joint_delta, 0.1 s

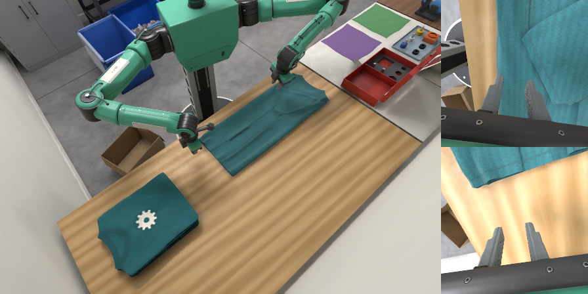R joints 95 52 -101 109 -83 88 -40, 527 -260 909, -13 -2 -99, 98 11 -14, 32. L joints 104 62 -110 133 101 -83 -16, 374 256 913, -21 -2 -98, 97 9 -21, 32. Torso joints 583. Base. Camera 1143 -332 1900, -49 16 -86, 41 91 -7

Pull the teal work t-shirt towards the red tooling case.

R500500500500501500510510 L499492504493500501491510 B500500500
